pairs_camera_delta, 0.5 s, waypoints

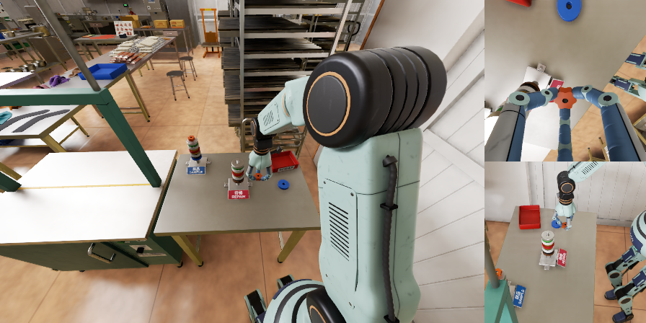R 70 64 709, 0 70 71, -4 71 -70, 24, tips 0 -20 145, 17 10 145, -18 10 145. Base. Camera 718, 0 -69 -72

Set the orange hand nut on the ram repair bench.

position x=+15 y=+90 z=+75 rotation rx=-0.1 ry=+6.5 rz=+6.6 grip=-15 thumb thumb_x=+0 thumb_y=+30 thumb_z=-19 index index_x=-36 index_y=-21 index_z=-30 middle middle_x=+36 middle_y=-21 middle_z=-31 | base forward=+0 left=+0 turn_left=+0.0
